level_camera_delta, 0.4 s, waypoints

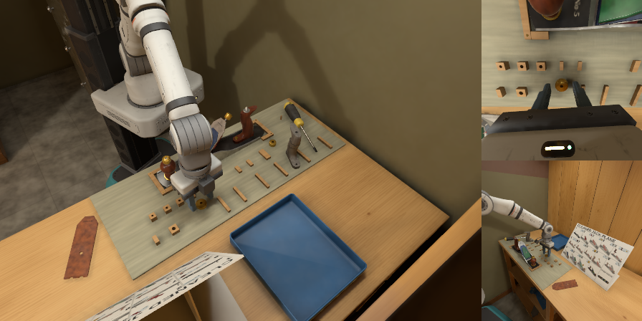R -93 655 442, 0 100 0, 74 0 67, 43. Camera 1510, 1 75 66, 100 -1 0

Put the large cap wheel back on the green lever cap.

R500508500500500500487
